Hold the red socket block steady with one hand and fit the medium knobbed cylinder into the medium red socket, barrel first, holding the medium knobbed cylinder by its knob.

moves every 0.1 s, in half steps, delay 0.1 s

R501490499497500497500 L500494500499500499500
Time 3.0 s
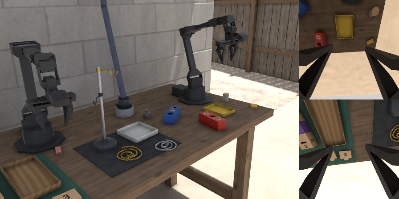C519 R421591461499600501583500556066 L602569610500600501583500556066

L499494499
L498500493496502499500
L495508482491506498500
L490520467486512498500
L481532450479520497500
L471542436473524497500
L461548424467528497500
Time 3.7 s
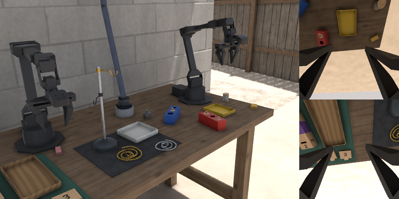C519 R421591461499600501583500556066 L599575602500600491588504548066

L449554416462532498500
L439558410456534498500
L427558407452534497500
L416558411446532497500
L408556417443530497500
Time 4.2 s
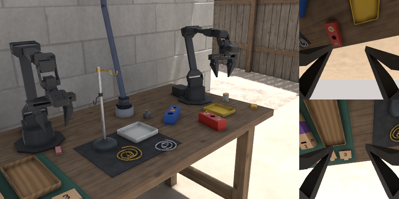C519 R421591461499600501583500556066 L588589585496594465596513525066

L403552426443528497500
L403548437443524497500
L407544451443520497500
L415540466443514494500
L425534481444510493500
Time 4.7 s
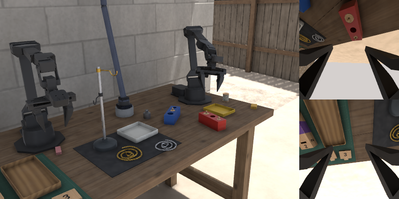C519 R421591461499600501583500556066 L570601573491576436598516506066

L437528495447506493500
L452522508451504491500
L465518517454500488500
L479514527458496487500
L493512531463494488500
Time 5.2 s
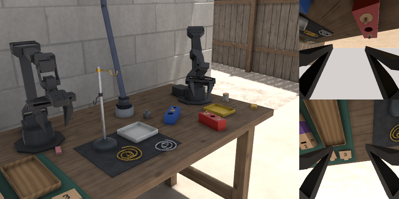C519 R421591461499600501583500556066 L563608575494558419599511501066

L496502534465496488500
L499498534471496487500
L504496531474496487500
L506494527478496488500
L507492519483496492500
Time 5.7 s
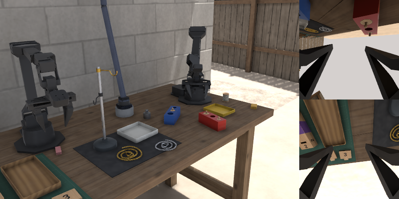C519 R421591461499600501583500556066 L563610581501544410600502503066

L504490514
hold
hold
hold
hold
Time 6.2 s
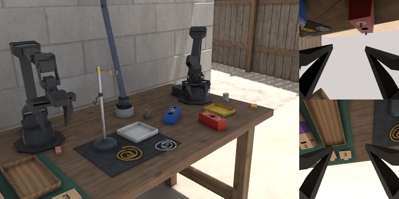C519 R421591461499600501583500556066 L563610583503541409600500503066

R528464499491496489460 L501492499497496500500
R559436497483492480500 L501496499497494500500
R599398501474484466500 L503498497499490501500
R624370507468480458500 L501502496501490501500
R636350520466476451500 L501504496504490501500
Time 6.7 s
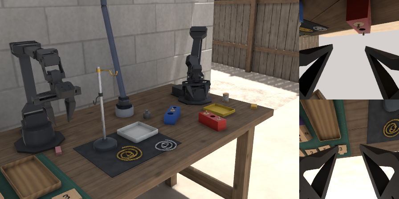C519 R435581461513599493578494562029 L564611583507542410600500508066

R638336536466472448500 L500502494504488501500
R632332554468470446500 L500500492501488501500
R625330573470466446500 L498498490501488501500
R618334590472462448500 L498498490501490501500
R612336606475458450500 L498500490501490501500
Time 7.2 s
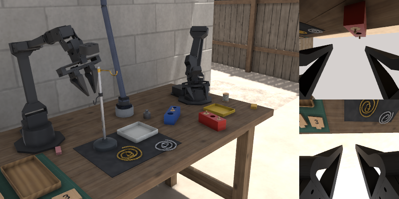C519 R460556471544588484560484579026 L565613583514546412599500516066

R603346625476454452500 L497500492501490501500
R592356643479448454500 L497502492501488501500
R584378660480442460500 L497500492503488500500
R575398673480434466500 L497500492503488500500
R567432682479430476500 L498500490503490500500
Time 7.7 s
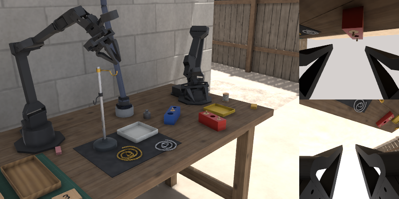C519 R479538498566575496524484596026 L565615583521548415597500523066

R563466684481426485500 L498502490503490503500
R563500681480428493500 L498502490503490503500
R571530675482430500500 L498500490501488501500
R578550667485434502500 L497500492503488500500
R584560660486440504500 L497500492503490500500
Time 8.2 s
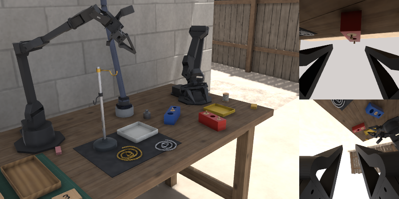C519 R492543531563576518477496597026 L565616583526552419595500531066

R591570653489448503500 L497502492503490500500
R596580644492454503500 L497502492501490501500
R600592634493462505500 L497502492501488501500
R601602624493468505500 L497500492501490501500
R598612615496474504500 L498500493503490500500
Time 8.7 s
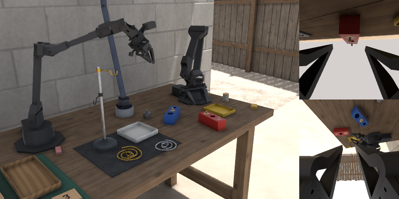C519 R508560555552580529453499588026 L565618583531554422593499537066

R593618609496476504500 L498502493504490501500
R584626603497480503500 L500502492504488501500
R574632600497482503500 L498502490501488501500
R560636595497484503500 L497502492501490501500
R547636588499484501500 L497502492501490501500
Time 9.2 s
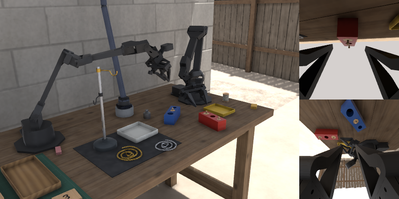C519 R524591576542585533441498581026 L566620582537557427590498544066

R535628575500486500500 L497500492501490501500
R527614560500490497500 L497500492503490500500
R516592542500494497500 L497500492503492500500
R508574526 L495500493503492500500
R502544515
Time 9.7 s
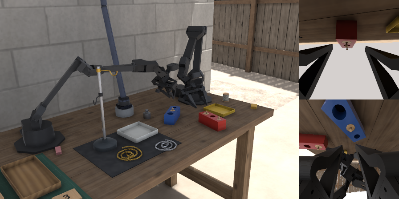C519 R528611584540585534437499577026 L566621582541559431587497549066

R500518508501498499500
hold
hold
hold
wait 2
R506500505503502494500 L498504485497502503500
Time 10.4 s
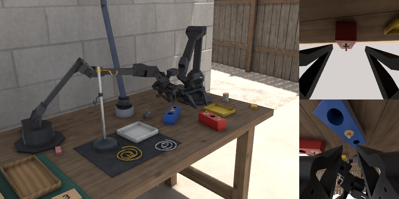C519 R528615585539585534436498577026 L566621582542560432586497551066

R509508508502502491500 L499516475495504506500
R512516511502504489500 L504528466493504507500
R511520512502504489500 L508536461495504506500
R508524512502504489500 L514540461
R505524510 L516538461
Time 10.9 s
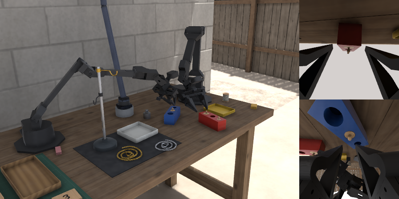C519 R529619586544583534438501578026 L567627578539560430587502549066

R503524506501504493500 L516532461
R502520504501502493500 L515524465
R502512504 L510514474
hold
hold
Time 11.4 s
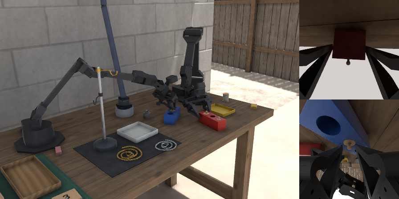C519 R530625587547582534439502579026 L570632573538560430587501549066

hold
hold
L498496490499500501500
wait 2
L500494492
hold
R500492503501500499474 L500494492497500500482
hold
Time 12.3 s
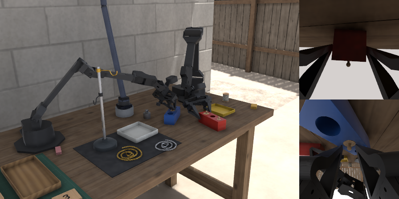C519 R530625587547582534439502579016 L570633573538560430588501548055

hold
hold
L498494493497500500492
hold
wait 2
R504468501500500494500 L494490489497514500500
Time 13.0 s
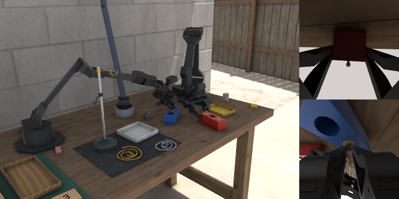C519 R529625587547582534439502579007 L570632573538560430588501548052

R507444501502500491500 L488488484496528502500
R509406502502500489500 L481486480494540500500
R510364501503500484500 L476484476494544500500
R510324501 L470486470496546499500
R510298492505504483500 L470488465497548500500
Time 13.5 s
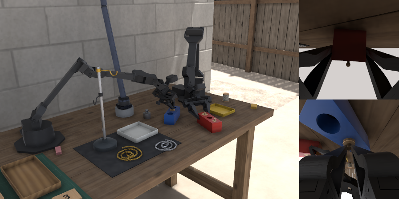C519 R530620587546582533439502579007 L566632569521560423596501527052

R512310463506512481500 L468490463497548500500
R517342424506524481500 L468490463496548499500
R524380390505534480500 L466490463497548497500
R527410368503540481500 L467490465496548496500
R527430363503544481500 L467490465496548496500
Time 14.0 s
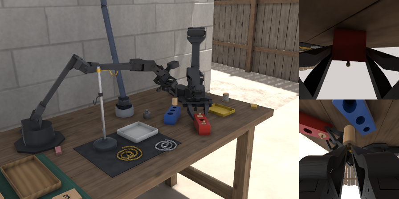C519 R533603571555579525454503589007 L559632563493559420600501493052

R527440363503544481500 L467488465494548497500
R527446366502544483500 L464488465494550497500
R526456373502540486500 L461488465493550496500
R519480401501530490500 L457488467493550496500
R512504436500518497500 L456490468494548497500
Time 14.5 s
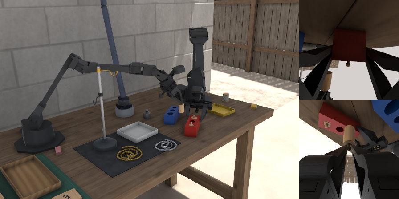C519 R538605550562578511478504597007 L553632559471559424594500465052

R507520469499510501500 L458490472494544500500
R504528487 L462492476494538500500
R503524494500502503500 L475492483496528499500
hold
hold
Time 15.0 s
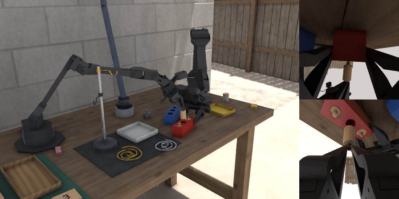C519 R539610546560579508481504598007 L547632556455558432583499445052

hold
L497494492
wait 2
R503496503
R503504508500498500500
R503506508
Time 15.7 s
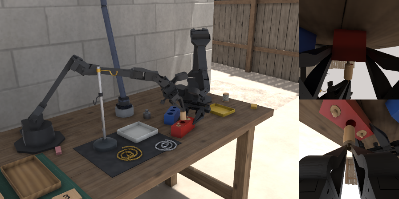C519 R539611546560580508481504598007 L547632556455558432583499444052

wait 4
R503484506
R503486506
R503492506
R502498504500500497500
R502504504500500500500
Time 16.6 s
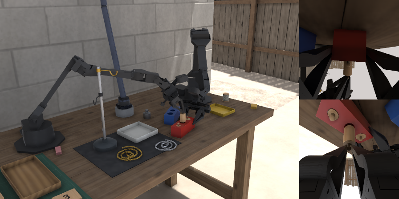C519 R539614547559580509481504598007 L547632556455558432583499444052

R500508503
hold
hold
R501492501
hold
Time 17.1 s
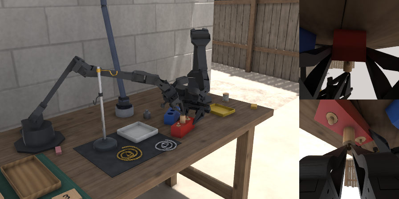C519 R538616547558581508481504598007 L547632556455558432583499444052

hold
R503494497
R503500494500500500500
R503508494
R500514494500500503500
R501518496
R501520496500502503500
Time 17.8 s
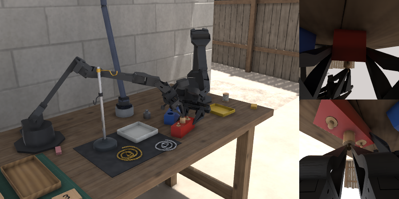C519 R538620547556582508480503598007 L547632556455558432583499444052

R501522496500502503500
R501524496500502503500
R500526497499500504500
R500520497
R503498497500500500500
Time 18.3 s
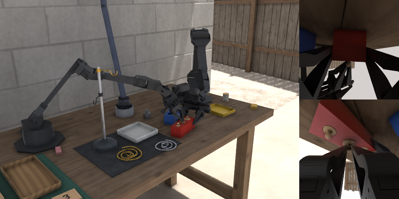C519 R538625547554584508481503598007 L546632556454558432582499443052

R504476498500500497500
R504474498500500494500
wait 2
R506474497500500494511
hold
R504474498
hold
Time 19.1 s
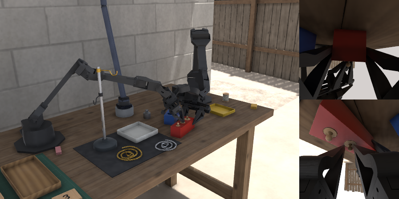C519 R538625546554584508481503598018 L546632556454558432582499443052

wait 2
R504468501
R504442501
R504408504
R499370504
R490336505
R471318506
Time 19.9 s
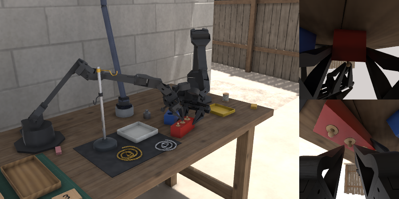C519 R537620546550586507481503598018 L546632556454558432582499443052

R454314507 L501492496497498500500
R445332507 L510488501497488500500
R444364508 L523484510497476500500
R458396505 L535484518497464500500
L544482523497456500500
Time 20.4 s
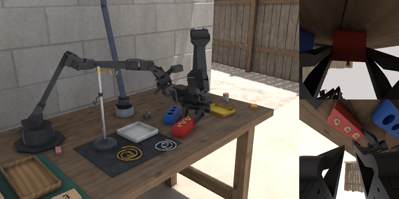C519 R528600547553585508481503598018 L549632557461558429587499451052

L546482523497452500500
L546482523497450500500
L544482523497448503500
L541482523496448504500
L538482524496448504500
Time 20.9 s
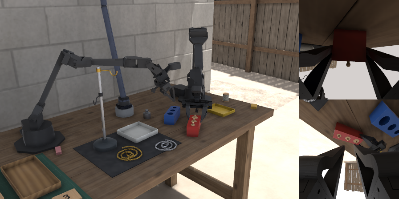C519 R527599547552585508481503598018 L557632562486559420598499482052

L537482525496448504500
L535484527497448503500
L532486527497448503500
L531486525494448503500
L527484524494448503500
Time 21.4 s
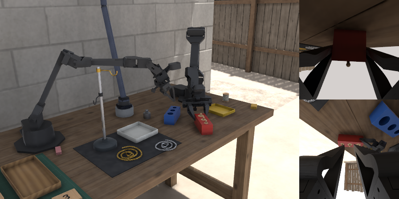C519 R527599547552585508481503598018 L565633568515560421598500519052

L525484523494448503500
L519484520494452503500
L513484512494466503500
hold
hold
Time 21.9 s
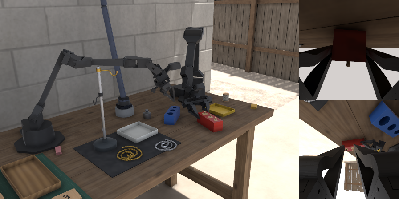C519 R527599547552585508481503598018 L568632572533560427591501542052

L497486492494496500500
hold
hold
L497486489496500499514
hold
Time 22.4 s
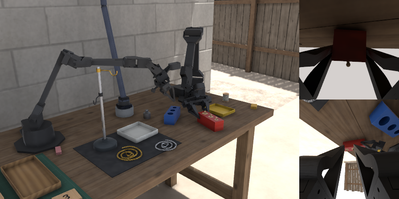C519 R527599547552585508481503598018 L568632572534560427590501543054

hold
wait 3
L495484493
L490466505
L484442518
L476414532
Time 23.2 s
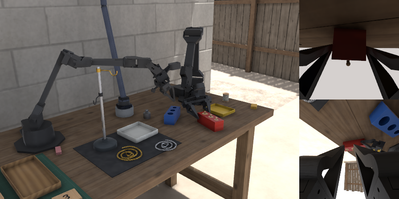C519 R527599547552585508481503598018 L568630573535560428590499543066

L473398545
L473394551
L474400549
L478412545
L482426535
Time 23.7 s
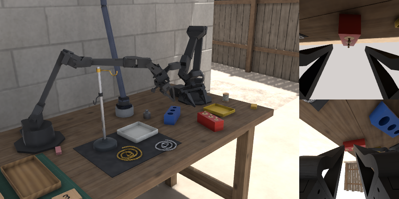C519 R527599547552585508481503598018 L563615581535559427590498543066

L486444522
hold
hold
hold
hold
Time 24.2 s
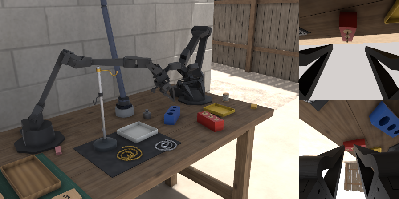C519 R527599547552585508481503598018 L562610586535560428590499543066

hold
hold
hold
hold
hold
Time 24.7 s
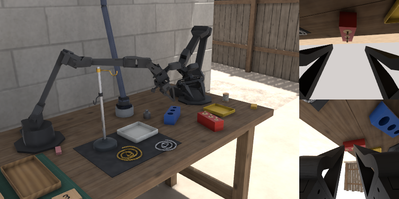C519 R527599547552585508481503598018 L562610586535560428590499543066

hold
hold
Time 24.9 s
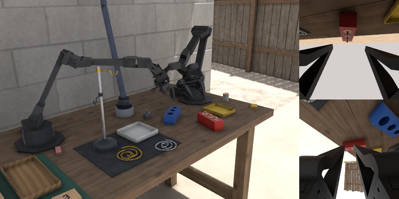C519 R527599547552585508481503598018 L562610586535560428590499543066

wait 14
R496444502
done
